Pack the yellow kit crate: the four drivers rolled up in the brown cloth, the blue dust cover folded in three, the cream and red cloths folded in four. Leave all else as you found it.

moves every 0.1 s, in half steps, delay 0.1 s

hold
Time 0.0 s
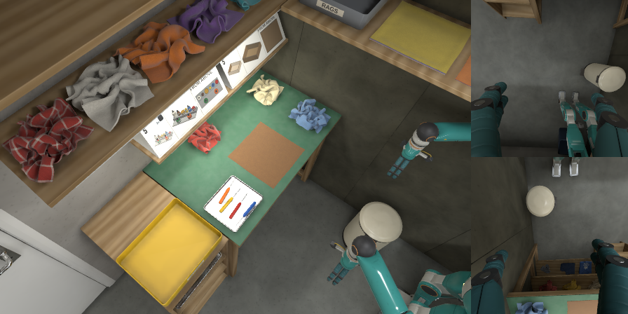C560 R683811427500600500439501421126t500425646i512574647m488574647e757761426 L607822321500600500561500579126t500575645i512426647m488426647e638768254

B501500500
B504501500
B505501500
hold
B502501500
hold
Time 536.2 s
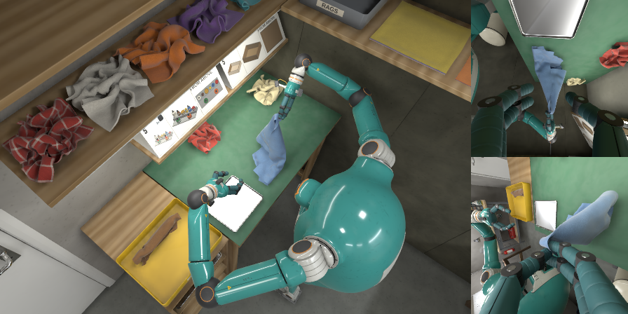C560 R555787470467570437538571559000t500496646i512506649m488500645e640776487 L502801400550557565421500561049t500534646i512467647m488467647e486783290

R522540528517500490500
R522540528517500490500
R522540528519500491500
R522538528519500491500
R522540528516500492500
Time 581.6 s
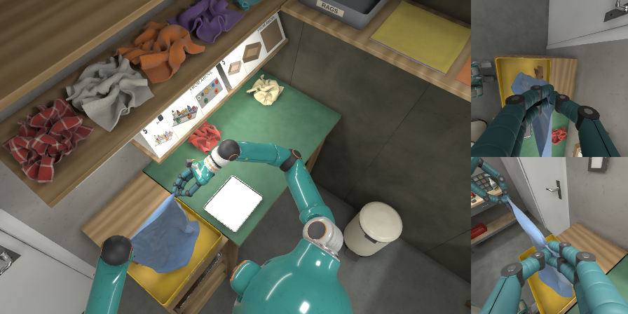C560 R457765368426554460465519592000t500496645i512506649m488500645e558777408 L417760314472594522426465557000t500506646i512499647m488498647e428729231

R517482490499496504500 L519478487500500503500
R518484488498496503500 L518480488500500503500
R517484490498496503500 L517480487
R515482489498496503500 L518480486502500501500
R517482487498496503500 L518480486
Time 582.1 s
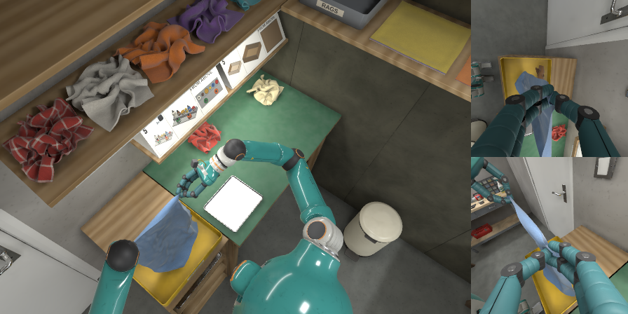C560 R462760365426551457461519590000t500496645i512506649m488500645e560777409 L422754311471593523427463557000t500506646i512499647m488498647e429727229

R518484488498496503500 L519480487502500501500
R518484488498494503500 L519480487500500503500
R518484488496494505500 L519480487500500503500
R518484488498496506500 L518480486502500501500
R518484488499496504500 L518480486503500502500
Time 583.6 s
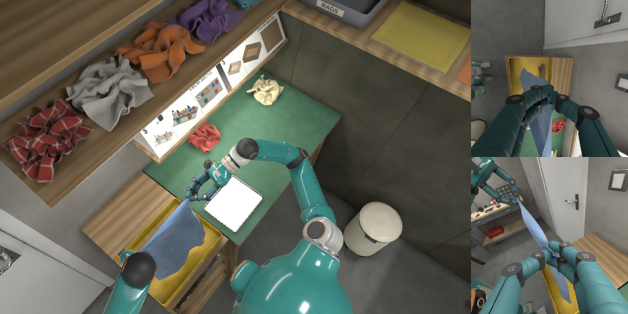C560 R472750358426544449452520586000t500496645i512506649m488500645e564776409 L433743303467591526429458556000t500506646i512499647m488498647e432722224

hold
hold
hold
hold
hold
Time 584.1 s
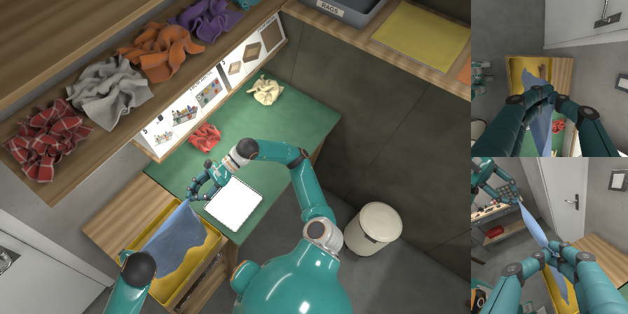C560 R472750358426544449452520586000t500496645i512506649m488500645e564776409 L433743303467591526429458556000t500506646i512499647m488498647e432722224

hold
hold
hold
hold
hold
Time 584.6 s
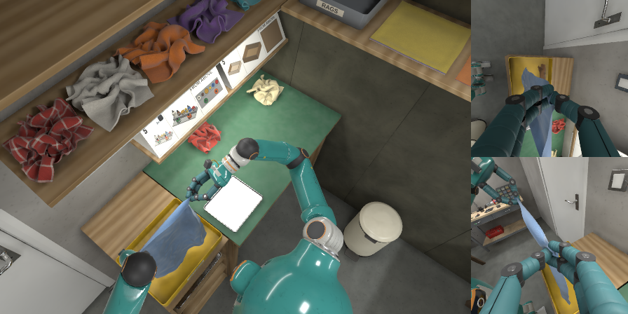C560 R472750358426544449452520586000t500496645i512506649m488500645e564776409 L433743303467591526429458556000t500506646i512499647m488498647e432722224

hold
hold
hold
hold
hold
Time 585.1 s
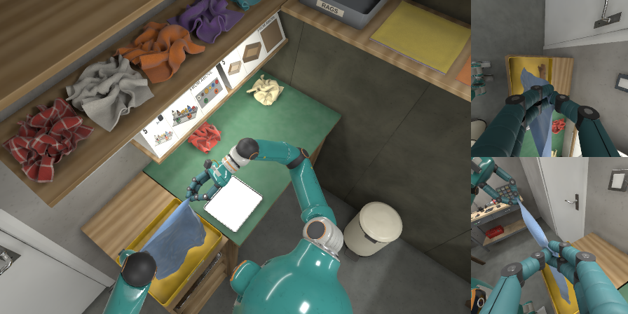C560 R472750358426544449452520586000t500496645i512506649m488500645e564776409 L433743303467591526429458556000t500506646i512499647m488498647e432722224

hold
hold
hold
hold
hold
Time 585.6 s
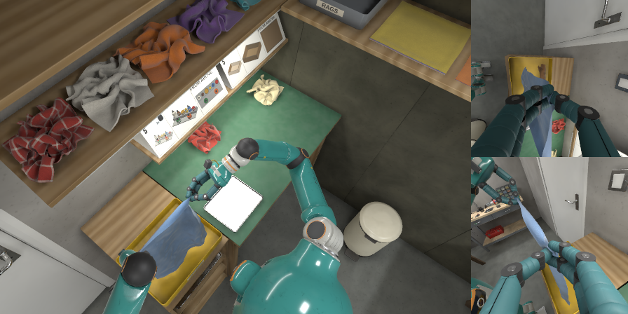C560 R472750358426544449452520586000t500496645i512506649m488500645e564776409 L433743303467591526429458556000t500506646i512499647m488498647e432722224

hold
R505500496 L504502495e505494494
R510502493 L509502491
R515506489 L515504486
R518508486 L520506482
R519510484499498502500 L521510481500498500500
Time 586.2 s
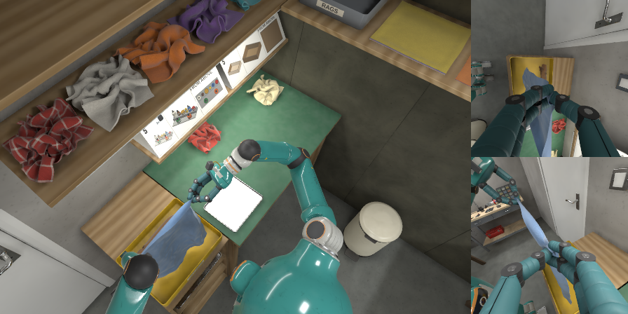C560 R473751356426544449452520586000t500496645i512506649m488500645e565777410 L435743302467591526429458556000t500506646i512499647m488498647e433721222

R519512484 L520514482
R517516487 L518518486
R514518491 L514520488
R510524493 L511524491
R506526495 L509526494
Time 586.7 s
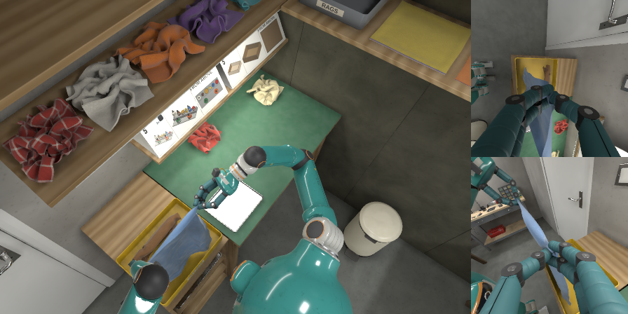C560 R478755352426543448452520585000t500496645i512506649m488500645e570780409 L440747297466590526428457555000t500506646i512499647m488498647e433722218

R504528498 L506528495
R503528500 L502528497
R499528502 L497526500
R494526505 L492524504
R489520509 L486520509498500499500
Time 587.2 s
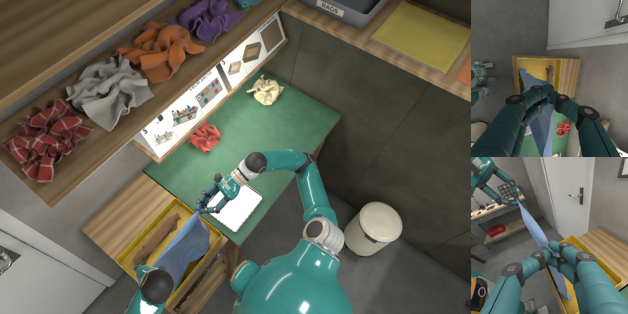C560 R479762352426543448452520585000t500496645i512506649m488500645e573785408 L441755296466591526428458555000t500506646i512499647m488498647e433724216

R485514514 L482514514
R482512514 L478512516
R482510514 L478510516501500498500
R482508514 L478510516
R482508514 L478508516500500500500
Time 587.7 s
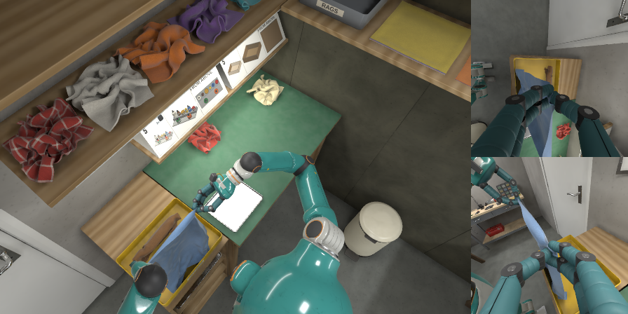C560 R475767355426543448451520585000t500496645i512506649m488500645e572788408 L436759300467591525428459555000t500506646i512499647m488498647e431727218

R481510516 L478508516
R481508516 L477508518500500500500
R482508514 L478510516
R482510514 L478510516
R482512514501502498500 L478510516498500499500e497502508
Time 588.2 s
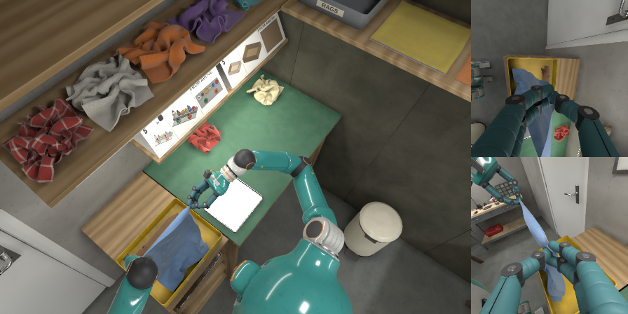C560 R470769359426543448451520585000t500496645i512506649m488500645e569789407 L430761305468591525428459556000t500506646i512499647m488498647e429729221

R482512514 L478512516
R482512514501502498500 L479512515
R481516513502504497500 L479516515498500499500
R481512513504504495500 L479514515500500497500
R482512514 L479514515500500497500
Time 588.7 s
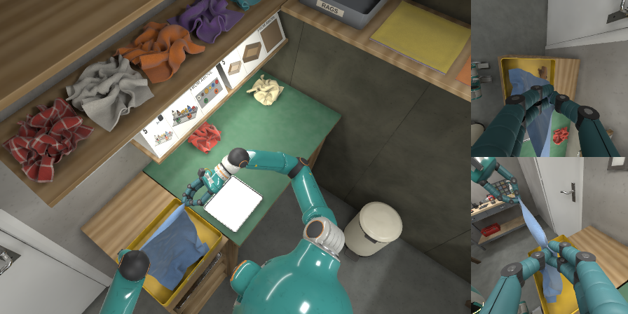C560 R464773362426545450453519586000t500496645i512506649m488500645e567789406 L425765309469592524427461556000t500506646i512499647m488498647e428730225

R483516513502502497500 L479514515497500498500
R482516514502504497500 L481514516
R482514514502504497500 L481514516498500499500
R483514513504502495500 L479516515500500497500
R483516513504502495500 L479516515500500497500
